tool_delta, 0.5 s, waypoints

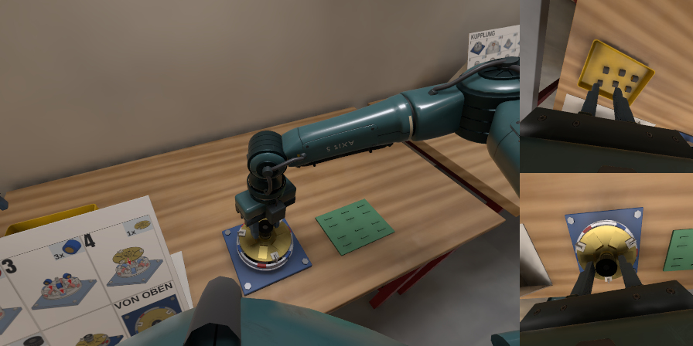R 12 463 292, 0 100 -1, 86 0 52, 43. L -548 398 297, -1 100 1, 83 0 56, 26. Base. Head -8 45. Camera 565, 0 71 70, 100 0 0

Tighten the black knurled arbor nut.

R500500499500500416457 L500500500 B500500500
